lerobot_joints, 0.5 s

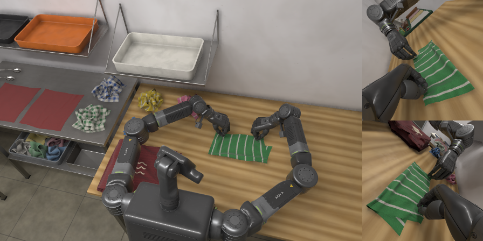R joints 99 44 -76 62 120 -87 -74, 605 -261 41, 0 4 -100, -4 100 4, 0, tips 14 44 124, 22 53 126, 4 51 125, -12 51 122, -28 53 109. L joints 103 11 -85 66 109 -61 -36, 592 -82 41, 0 -4 -100, -7 100 -4, 0, tips 14 -43 124, 21 -53 126, 4 -51 125, -12 -51 121, -28 -53 109. Torso joints 133. Base. Camera -302 -254 1293, 58 24 -78, 27 -96 -10
{"right_j1.pos": 99.1, "right_j2.pos": 44.3, "right_j3.pos": -76.3, "right_j4.pos": 61.9, "right_j5.pos": 119.6, "right_j6.pos": -86.5, "right_j7.pos": -74.3, "right_grip.pos": 0, "right_thumb_x.pos": 14.5, "right_thumb_y.pos": 43.7, "right_thumb_z.pos": 124.1, "right_index_x.pos": 21.6, "right_index_y.pos": 52.9, "right_index_z.pos": 126.0, "right_middle_x.pos": 4.0, "right_middle_y.pos": 51.2, "right_middle_z.pos": 125.3, "right_ring_x.pos": -12.4, "right_ring_y.pos": 50.5, "right_ring_z.pos": 121.7, "right_little_x.pos": -27.9, "right_little_y.pos": 53.2, "right_little_z.pos": 109.5, "left_j1.pos": 103.0, "left_j2.pos": 11.1, "left_j3.pos": -84.6, "left_j4.pos": 66.0, "left_j5.pos": 108.6, "left_j6.pos": -61.1, "left_j7.pos": -36.0, "left_grip.pos": 0, "left_thumb_x.pos": 14.2, "left_thumb_y.pos": -43.1, "left_thumb_z.pos": 124.1, "left_index_x.pos": 21.4, "left_index_y.pos": -52.5, "left_index_z.pos": 125.9, "left_middle_x.pos": 4.0, "left_middle_y.pos": -51.2, "left_middle_z.pos": 125.4, "left_ring_x.pos": -12.3, "left_ring_y.pos": -50.7, "left_ring_z.pos": 121.1, "left_little_x.pos": -27.7, "left_little_y.pos": -52.7, "left_little_z.pos": 109.3, "t1.pos": 133.2, "forward.pos": 0.0, "left.pos": 0.0, "turn_left.pos": 0.0}

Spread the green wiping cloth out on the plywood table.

{"right_j1.pos": 98.9, "right_j2.pos": 42.9, "right_j3.pos": -76.2, "right_j4.pos": 59.9, "right_j5.pos": 119.3, "right_j6.pos": -86.6, "right_j7.pos": -74.9, "right_grip.pos": 9, "right_thumb_x.pos": 15.4, "right_thumb_y.pos": 35.2, "right_thumb_z.pos": 124.0, "right_index_x.pos": 21.4, "right_index_y.pos": 58.8, "right_index_z.pos": 125.5, "right_middle_x.pos": 4.2, "right_middle_y.pos": 58.7, "right_middle_z.pos": 125.2, "right_ring_x.pos": -12.4, "right_ring_y.pos": 59.1, "right_ring_z.pos": 121.6, "right_little_x.pos": -27.9, "right_little_y.pos": 61.0, "right_little_z.pos": 109.5, "left_j1.pos": 102.6, "left_j2.pos": 10.3, "left_j3.pos": -84.4, "left_j4.pos": 64.2, "left_j5.pos": 108.7, "left_j6.pos": -61.3, "left_j7.pos": -37.2, "left_grip.pos": 9, "left_thumb_x.pos": 14.6, "left_thumb_y.pos": -34.2, "left_thumb_z.pos": 124.1, "left_index_x.pos": 21.4, "left_index_y.pos": -58.6, "left_index_z.pos": 124.9, "left_middle_x.pos": 4.2, "left_middle_y.pos": -58.7, "left_middle_z.pos": 125.2, "left_ring_x.pos": -12.4, "left_ring_y.pos": -59.1, "left_ring_z.pos": 121.6, "left_little_x.pos": -27.5, "left_little_y.pos": -61.1, "left_little_z.pos": 109.3, "t1.pos": 133.2, "forward.pos": 0.0, "left.pos": 0.0, "turn_left.pos": 0.0}
